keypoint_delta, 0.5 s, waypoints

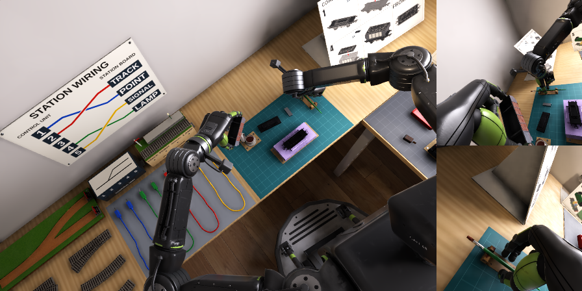R 153 1038 546, -7 100 -6, 79 9 61, 19, tips 15 29 125, 24 63 126, 6 64 126, -10 41 64, -22 40 58. L -84 824 337, 34 91 23, -31 34 -89, 58, tips 15 4 124, 15 -93 127, 7 -45 63, -10 -43 56, -22 -42 51. Base. Camera 1825, -15 93 33, 99 16 0

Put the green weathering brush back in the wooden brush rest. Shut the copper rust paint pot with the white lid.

R500475500496499497503500503t500499500i500500500m500500500r500500501l500500501 L500500500504495513495505487t500490501i500509502m500500500r500500501l500500500 B500500500
